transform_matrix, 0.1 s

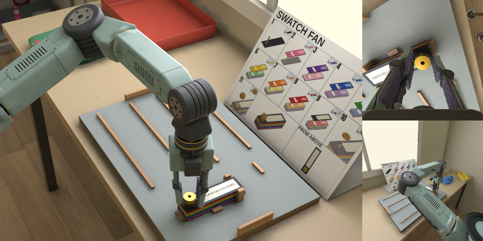R 517 -397 80, 0 0 -100, -76 65 0, 31. Base. Camera -49 -916 903, 56 54 -63, 70 -71 1
matrix: -0.655 -0.756 0.004 0.517 -0.756 0.655 0.000 -0.397 -0.002 -0.003 -1.000 0.080; gripper: 0.031
base: 0.000 0.000 0.000

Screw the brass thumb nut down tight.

matrix: -0.641 -0.767 0.003 0.517 -0.767 0.641 -0.001 -0.397 -0.001 -0.003 -1.000 0.080
